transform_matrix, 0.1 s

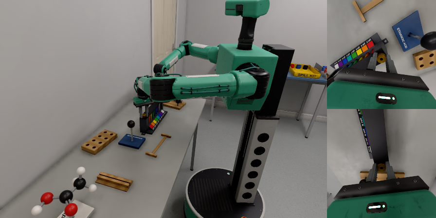R 499 -279 123, -1 -1 -100, 96 -27 0, 25. L 586 -1 122, 0 0 -100, 87 50 0, 25. Base. Camera 447 1095 722, 2 -89 -45, -100 -3 2
right matrix: 0.273 0.962 -0.006 0.499 0.962 -0.273 -0.007 -0.279 -0.008 -0.004 -1.000 0.123; gripper: 0.025
left matrix: -0.501 0.865 0.004 0.586 0.865 0.501 -0.002 -0.001 -0.004 0.003 -1.000 0.122; gripper: 0.025
base: 0.000 0.000 0.000

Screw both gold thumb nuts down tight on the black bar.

right matrix: -0.046 0.999 -0.004 0.500 0.999 0.046 -0.003 -0.279 -0.003 -0.004 -1.000 0.123; gripper: 0.037
left matrix: -0.738 0.674 0.003 0.586 0.674 0.738 0.000 -0.001 -0.002 0.003 -1.000 0.122; gripper: 0.037
